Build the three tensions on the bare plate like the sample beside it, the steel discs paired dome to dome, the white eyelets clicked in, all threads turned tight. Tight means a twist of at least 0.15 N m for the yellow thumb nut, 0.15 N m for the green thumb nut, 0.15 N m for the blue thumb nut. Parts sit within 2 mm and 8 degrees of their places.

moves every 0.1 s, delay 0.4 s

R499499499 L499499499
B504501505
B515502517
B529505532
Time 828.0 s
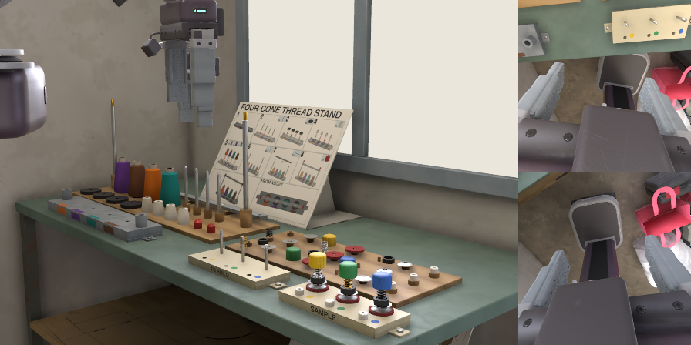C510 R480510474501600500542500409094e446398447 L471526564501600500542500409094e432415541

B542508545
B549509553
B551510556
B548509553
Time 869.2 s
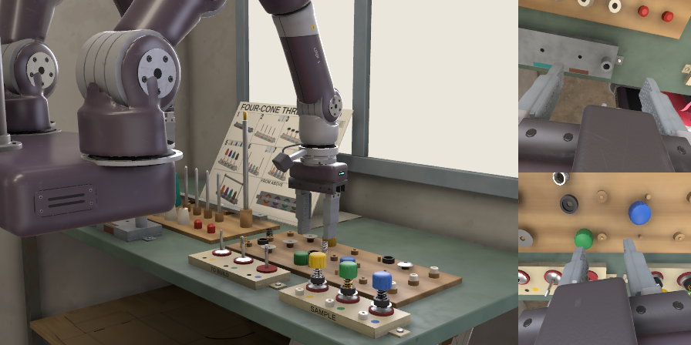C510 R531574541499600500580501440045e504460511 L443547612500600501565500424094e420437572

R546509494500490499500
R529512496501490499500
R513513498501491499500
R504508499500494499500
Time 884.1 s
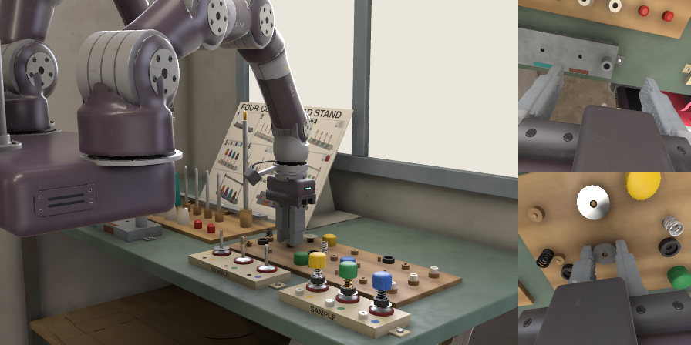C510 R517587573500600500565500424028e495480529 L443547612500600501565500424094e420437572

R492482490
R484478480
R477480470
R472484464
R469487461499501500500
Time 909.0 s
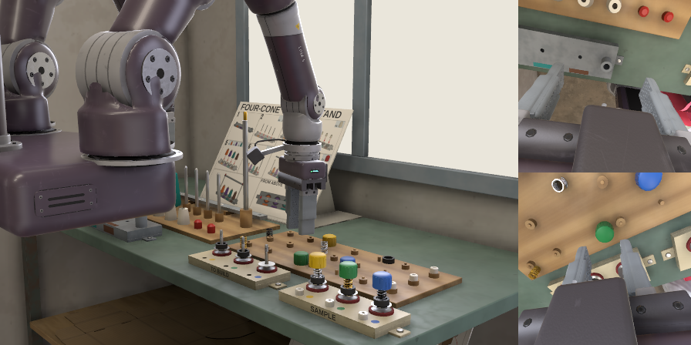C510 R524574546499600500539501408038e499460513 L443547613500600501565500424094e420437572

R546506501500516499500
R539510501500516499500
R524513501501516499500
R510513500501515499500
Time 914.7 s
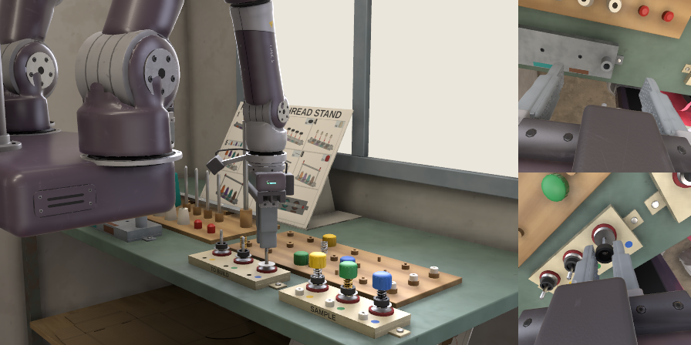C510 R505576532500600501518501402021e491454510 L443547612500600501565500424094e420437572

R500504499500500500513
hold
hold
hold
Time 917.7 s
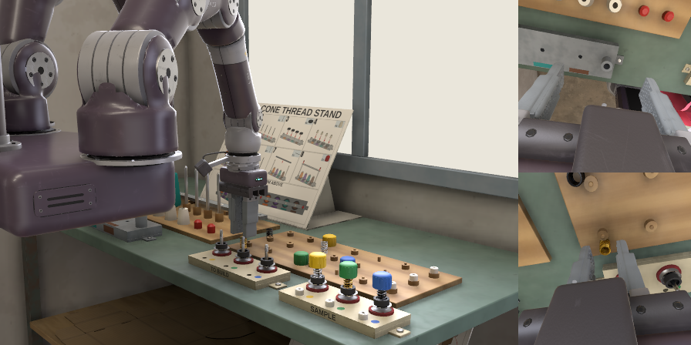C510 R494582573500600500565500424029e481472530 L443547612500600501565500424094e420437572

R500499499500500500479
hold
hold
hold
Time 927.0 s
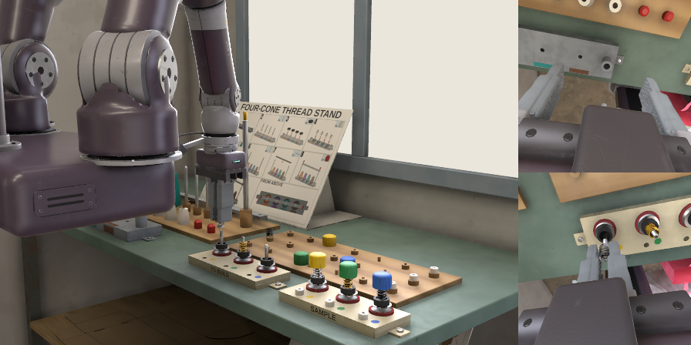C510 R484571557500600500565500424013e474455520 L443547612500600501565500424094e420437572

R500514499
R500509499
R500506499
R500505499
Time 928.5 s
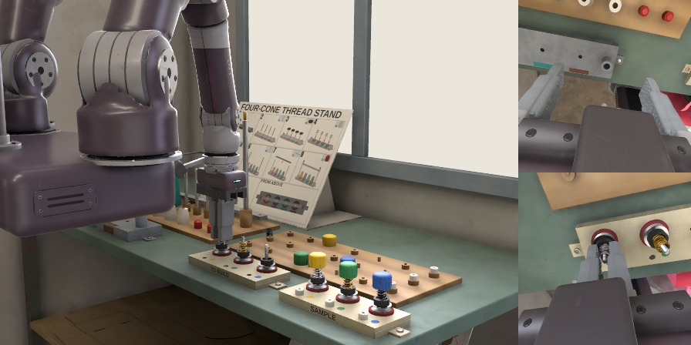C510 R484580557500600500565500424013e475462524 L443547612500600501565500424094e420437572

R500500499500501500513
hold
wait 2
R499498499
R499493499
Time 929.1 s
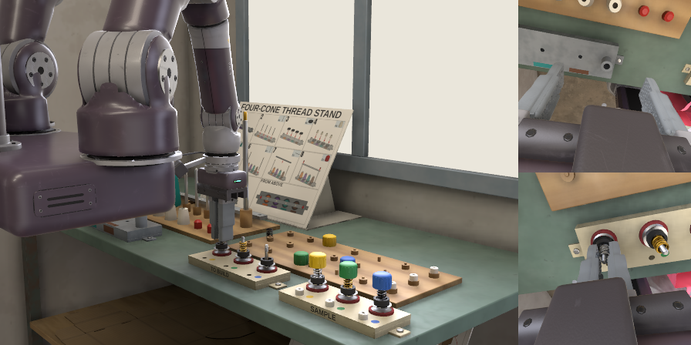C510 R484580557500600500564500423020e476462524 L443547612500600501565500424094e420437572

R501488500500499500500
R508484509500493500500
R516483520500486500503
R523491530500479500500
R528501537501472500500
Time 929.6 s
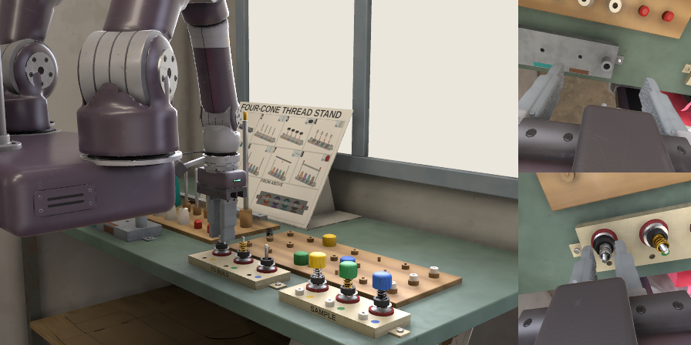C510 R484579557500600500564500423026e475461523 L443547612500600501565500424094e420437572

R530506540501469500500
R530507539501469500500
R528508535501469500500
R524509531501469499500
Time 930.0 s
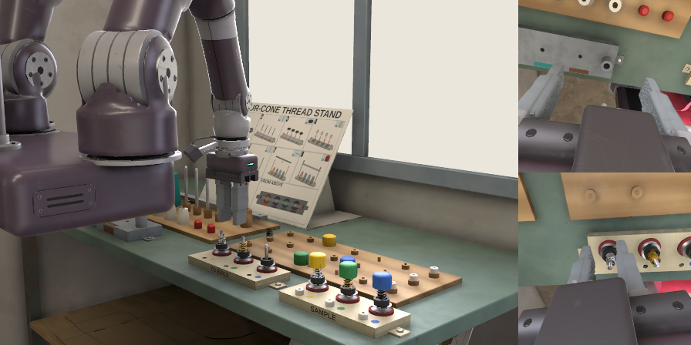C510 R490574565500600500578500437029e478461524 L443547612500600501565500424094e420437572

R515510520501469499500
R508510509501471500500
R503506503502482500500
R500502500501494499500
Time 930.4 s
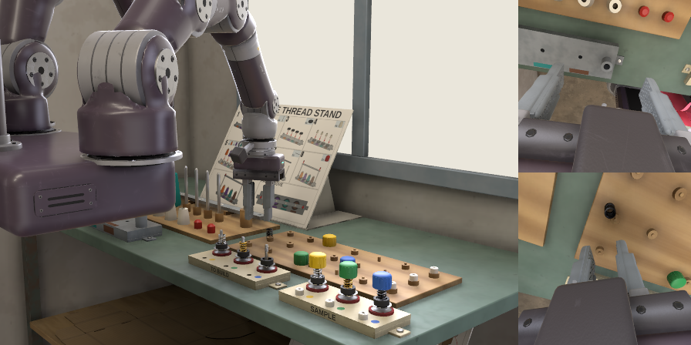C510 R503577582499600500598501478029e485475531 L443547613500600501565500424094e420437572

hold
hold
R500504498
R500509498501500501500
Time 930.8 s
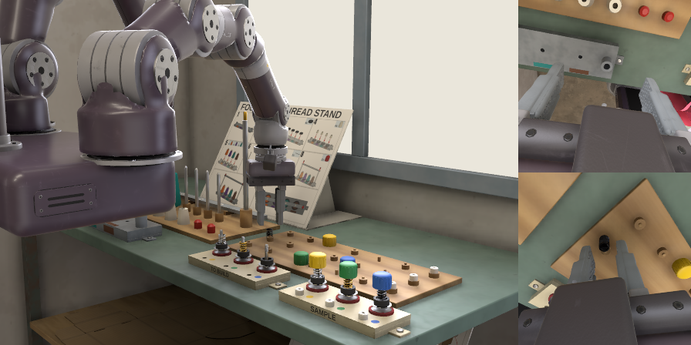C510 R508581588500600500599500517029e487484534 L443547613500600501565500424094e420437572

R500511499
R499509499500500500500
R499504499
hold
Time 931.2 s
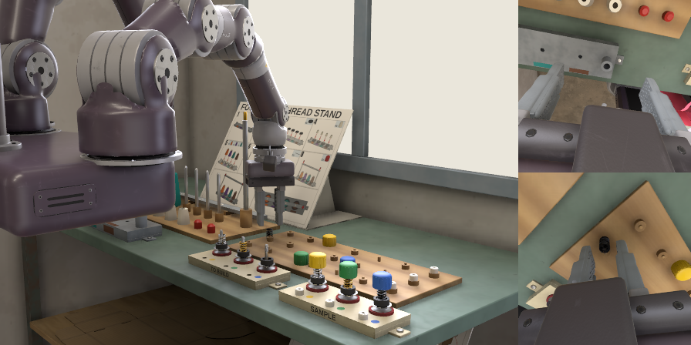C510 R507581588501600500599500517029e487485534 L443547612500600501565500424094e420437572

R500499498
R500499498500500500480
hold
hold
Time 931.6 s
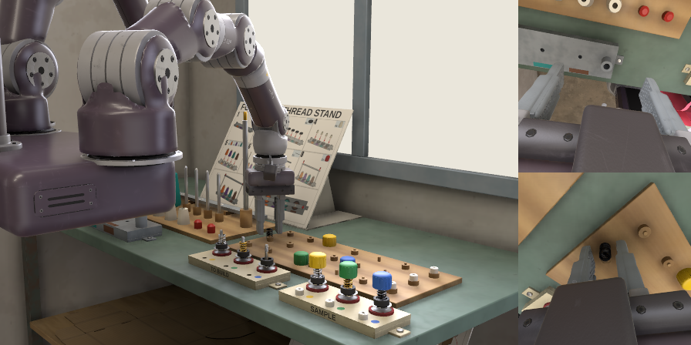C510 R507585588500600500598500517029e487488535 L443547612500600501565500424094e420437572

hold
R500496499
R500489499501500500496
R500481490501501500500
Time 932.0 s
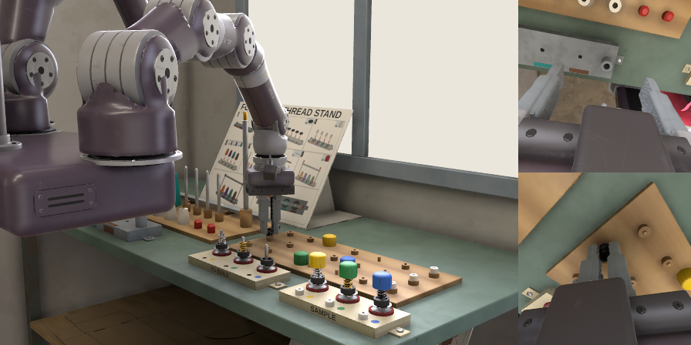C510 R507585588500600500598500517013e487488535 L443547612500600501565500424094e420437572

R499476476500504500500
R498477462499508500500
R498483450499511500500
R498487443499512500500
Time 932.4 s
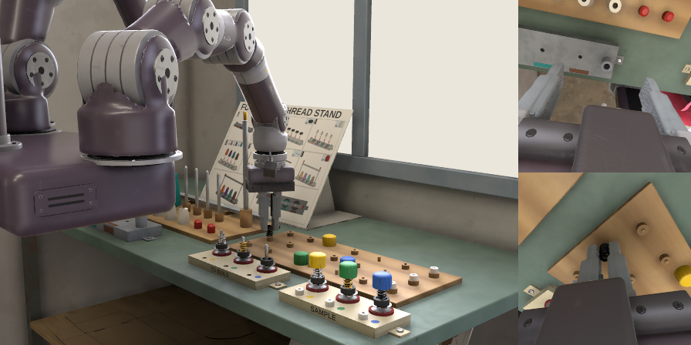C510 R507583588500600501598500517013e487486534 L443547613500600500565500424094e420437572

R498489442499513500500
R498490443499513500500e503468476 Le500501501
R498490443499513501500
R498490444499512501500
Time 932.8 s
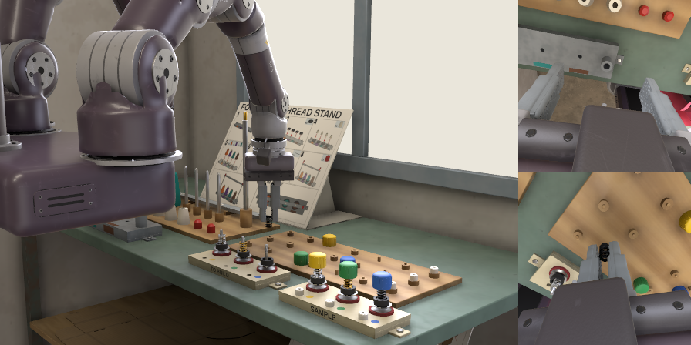C510 R507575571500600501600500505013e487469527 L443547612500600500565500424094e420437572

R498492446499513500500
R498497458499513500500
R498504474499513500500
R499506488499510500500
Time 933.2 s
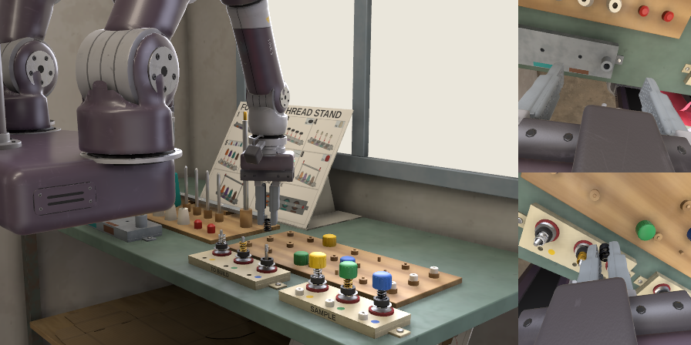C510 R506570547500600502599500486013e488455516 L443547612500600500565500424094e420437572

R500504495
hold
hold
hold
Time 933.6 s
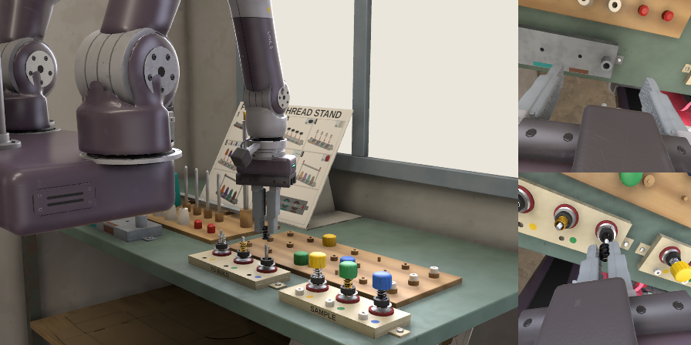C510 R505570533500600501595500470013e489449508 L443547612500600501565500424094e420437572

R500502500
R501507500
R501513500
R500516499
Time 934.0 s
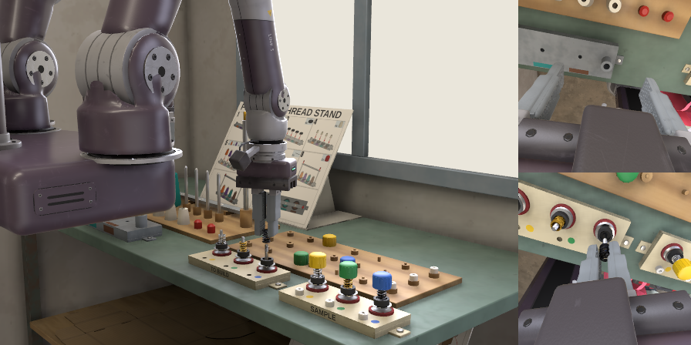C510 R505571532500600500594500466013e490450508 L443547612500600501565500424094e420437572

R500513499
R500508499
R499506499
R499505499
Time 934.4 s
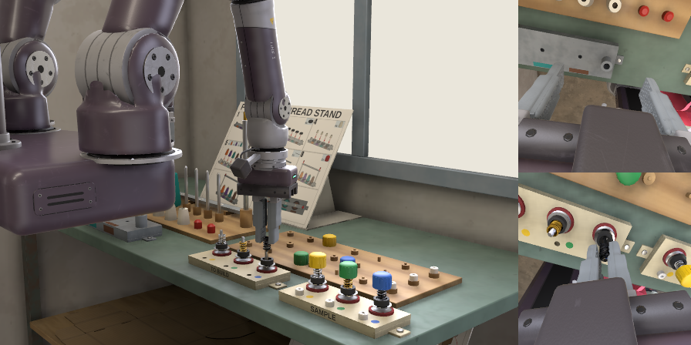C510 R506576532500600500594500466013e491453509 L443547612500600501565500424094e420437572

hold
hold
hold
hold
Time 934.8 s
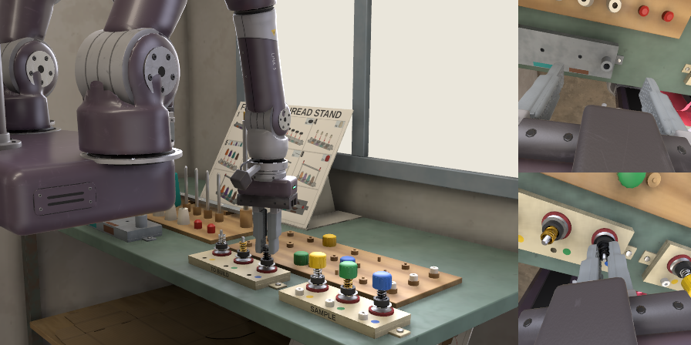C510 R505580532500600500594500466013e492456512 L443547612500600501565500424094e420437572

R500500499500500500513
hold
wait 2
R499498499
R499493499
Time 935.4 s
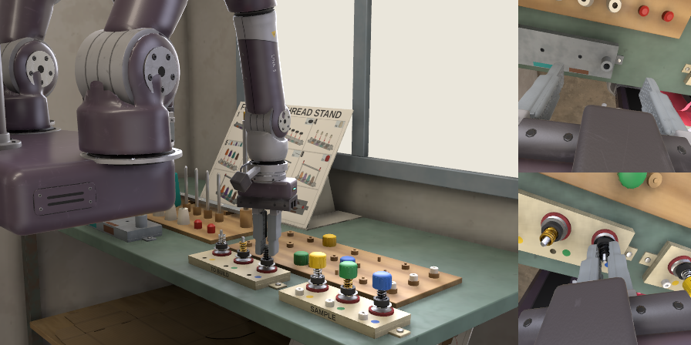C510 R505580532500600500594500466017e492457512 L443547612500600501565500424094e420437572

R501487498
R506478496500501500500
R513473492500503500503
R526482486500506500500
R538497479500509500500
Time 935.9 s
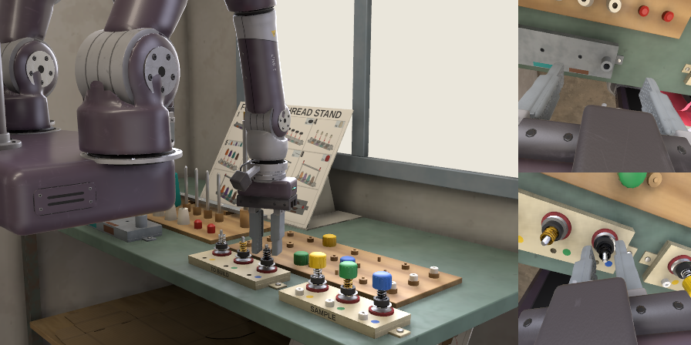C510 R505579532500600500594500466026e492456511 L443547612500600501565500424094e420437572

R544505477500511500500
R545507477500512500500
R545508477499511500500
R544508476499511499500
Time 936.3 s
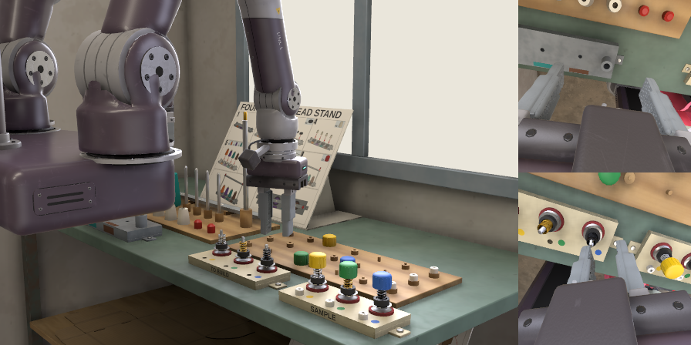C510 R512570529500600501592500462029e493450505 L443547612500600501565500424094e420437572

R544508476500512499500
R544508477500512499500
R541509479499511499500
R535510482499511499500
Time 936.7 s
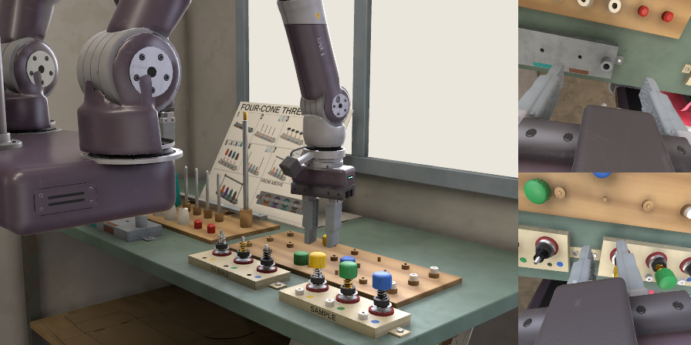C510 R531573519499600501585501447029e506454499 L443547612500600501565500424094e420437572

R522511488500511499500
R511510494500511499500
R503506498
R500502499
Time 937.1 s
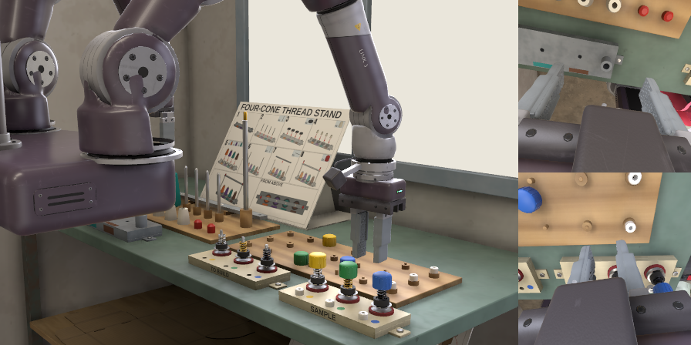C510 R547576511499600501576501435029e516460492 L443547612500600501565500424094e420437572

hold
hold
R499499499500501500500
R499500499
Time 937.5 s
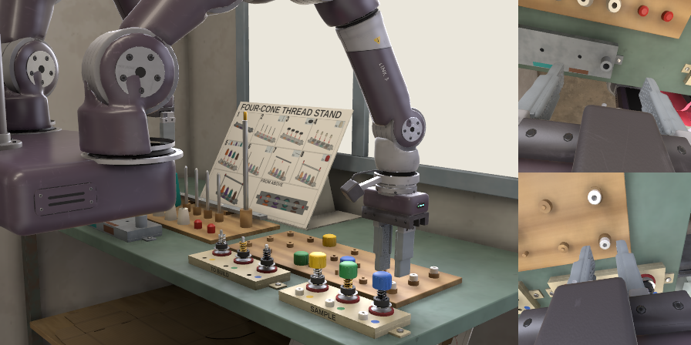C510 R556580506499600501565501424029e521465490 L443547612500600501565500424094e420437572

R500505500
R500510500
R500512500
R499511499
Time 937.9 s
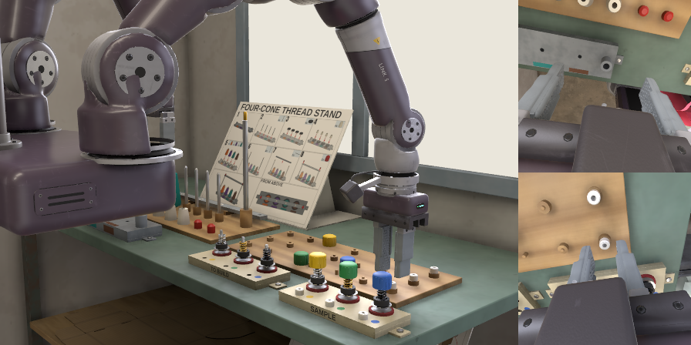C510 R556581506500600500564500423029e521465490 L443547612500600501565500424094e420437572

R499506499
hold
hold
R499499500500500500471
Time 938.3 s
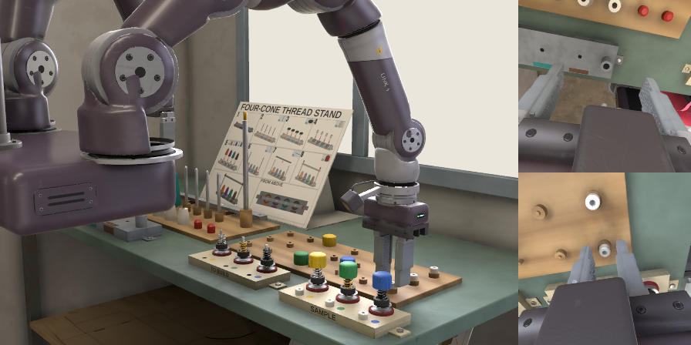C510 R556585507500600500564501423029e522468491 L443547612500600501565500424094e420437572

hold
hold
hold
R500498499
R500492499
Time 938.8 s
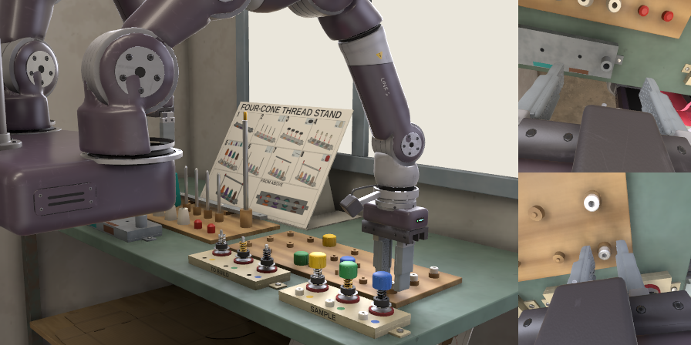C510 R556586506500600500564501423018e523469491 L443547612500600501565500424094e420437572

R498484500
R491474504
R481469509
R468477517
R457489523
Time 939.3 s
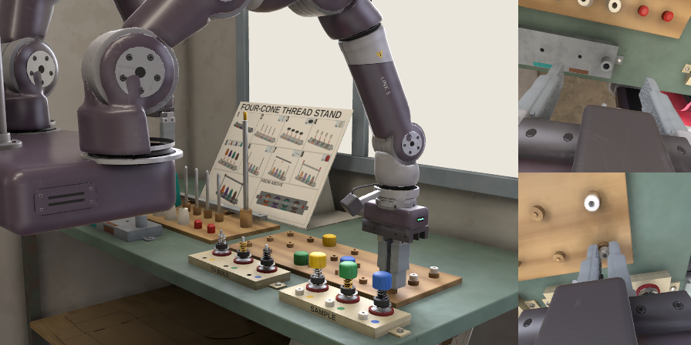C510 R556585506500600500564501423012e522469491 L443547612500600501565500424094e420437572

R452495526
R451496526500500500500
R450497525
R450497525
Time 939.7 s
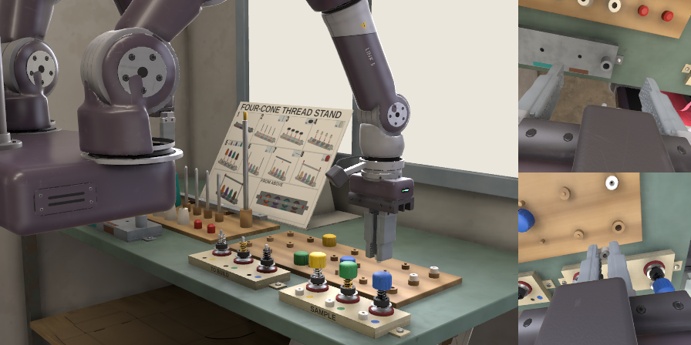C510 R548575511500600500564500423012e515459493 L443547612500600501565500424094e420437572

R450497525
R451497526
R451497526
R451497526
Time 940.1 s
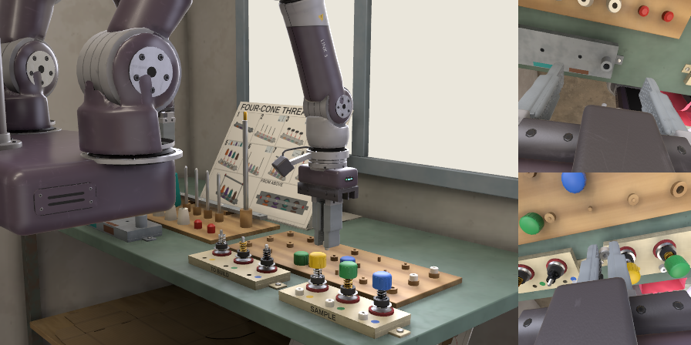C510 R528573522501600500564499423012e503454501 L443547612500600501565500424094e420437572

R451497525
R451497525
R452499526500500501500
R454504525
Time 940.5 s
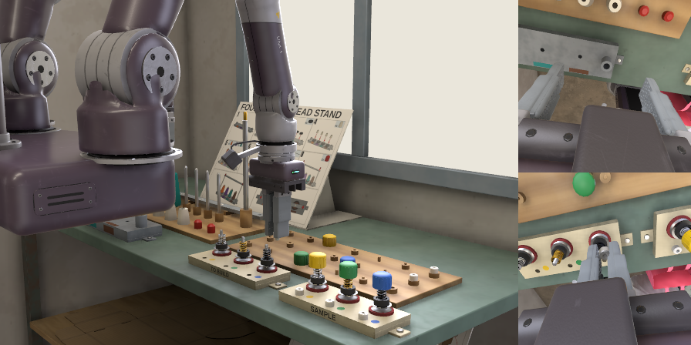C510 R507572534501600500564499423012e490451509 L443547612500600501565500424094e420437572

R466519518
R479532510
R491530503
R497520500
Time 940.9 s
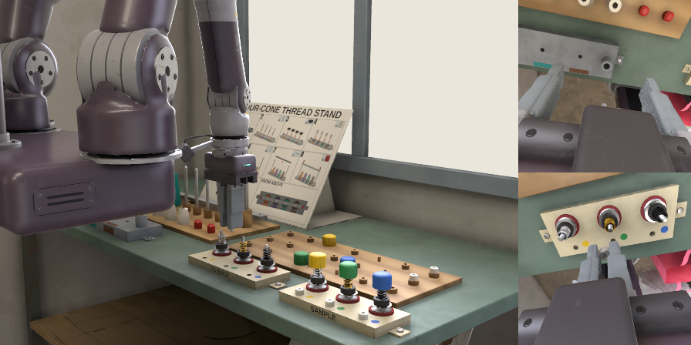C510 R487571545501600500564499423012e476451515 L443547612500600501565500424094e420437572

R499510499
hold
hold
hold
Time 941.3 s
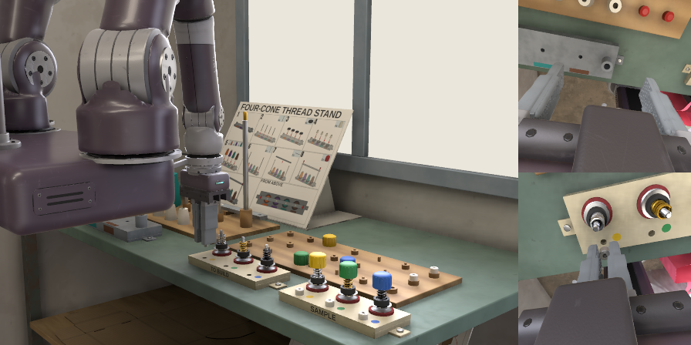C510 R477581551500600500564499423012e471460523 L443547613500600501565500424094e420437572

R500501499
R499503498
R499505498
R499505499
